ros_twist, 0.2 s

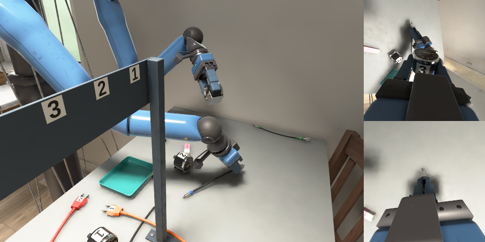R 669 9 40, 37 43 -82, 76 -65 0, 9. L 549 90 264, 50 -55 -67, 43 -52 74, 56. Base. Camera 702 -648 558, -29 83 -48, 94 34 2

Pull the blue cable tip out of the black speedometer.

right_twist: {linear: {x: 0.005, y: 0.001, z: -0.071}, angular: {x: 0.00, y: 0.00, z: 0.00}}
right_gripper: {position: 0.000}
left_twist: {linear: {x: 0.000, y: 0.000, z: 0.000}, angular: {x: 0.00, y: 0.00, z: 0.00}}
left_gripper: {position: 0.047}
cmd_vel: {linear: {x: 0.000, y: 0.000}, angular: {z: 0.00}}
